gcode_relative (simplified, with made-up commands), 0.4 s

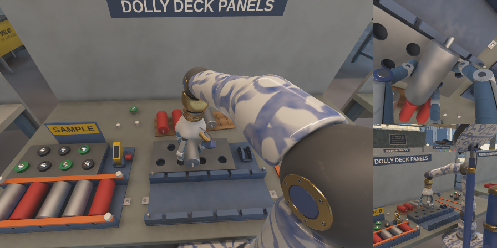R 387 127 956, -1 11 -99, -4 99 11, 60, tips 0 -42 148, 32 19 147, -31 19 147. Base. Camera 23 147 1417, 73 -3 -69, -5 -100 0

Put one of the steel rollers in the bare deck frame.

G91 G1 X-78.0 Y54.1 Z-7.7 A-1.2 B-0.3 C-1.1 S45.3
